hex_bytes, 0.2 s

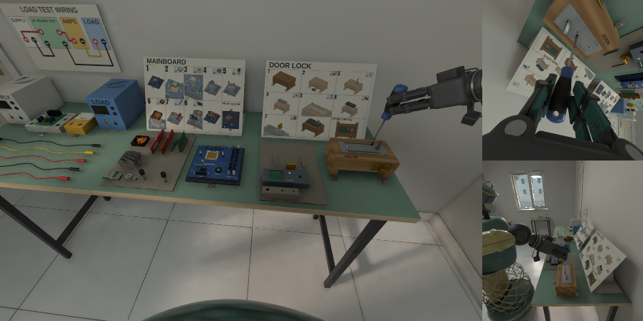R 435 277 531, -32 62 72, -90 3 -43, 32. Camera 1343, 0 68 74, 100 0 0

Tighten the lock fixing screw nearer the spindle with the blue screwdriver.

813807840800800800FFF
